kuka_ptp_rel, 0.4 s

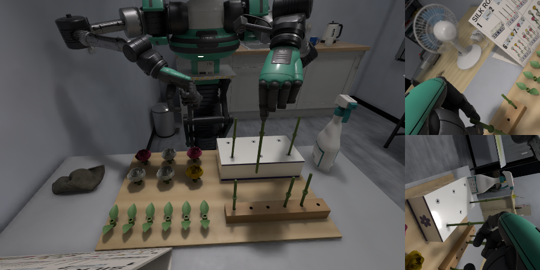R joints 81 66 -88 120 95 -38 -65, 448 -104 1023, 53 11 -84, -20 98 1, 15, tips 17 26 106, 18 67 107, 7 44 74, -10 40 66, -22 39 60. L joints 63 21 -42 83 45 -84 12, 600 72 1079, -2 3 -100, -89 46 3, 0, tips 15 -37 124, 17 -54 125, 7 -45 63, -10 -42 56, -22 -41 51. Torso joints 332. Base. Camera 961 -97 1272, -84 6 -54, 9 100 -3

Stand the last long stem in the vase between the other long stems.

R: PTP_REL {A1 0.01, A2 0.03, A3 0.01, A4 0.09, A5 -0.07, A6 0.00, A7 0.09}
R: GRIP(15.1)
L: PTP_REL {A1 -11.08, A2 13.07, A3 6.88, A4 23.95, A5 3.26, A6 -2.41, A7 5.56}
L: GRIP(0.1)
